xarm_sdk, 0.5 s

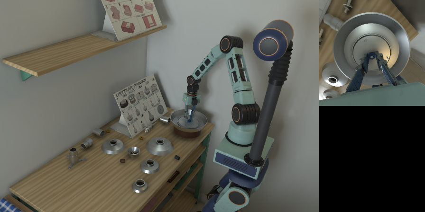R 421 -229 879, 0 -1 -100, -59 -81 1, 24. Base. Camera -223 1291 1897, 43 -75 -50, -85 -53 6
arm.set_servo_cartesian([420.6, -229.3, 878.5, 179.7, -0.1, -35.9])
arm.set_gripper_position(149)
base.move(0.0, 0.0, 0.0)

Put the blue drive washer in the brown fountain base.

arm.set_servo_cartesian([420.7, -229.3, 875.8, 179.7, -0.1, -35.9])
arm.set_gripper_position(86)
base.move(-0.2, 0.0, 0.0)
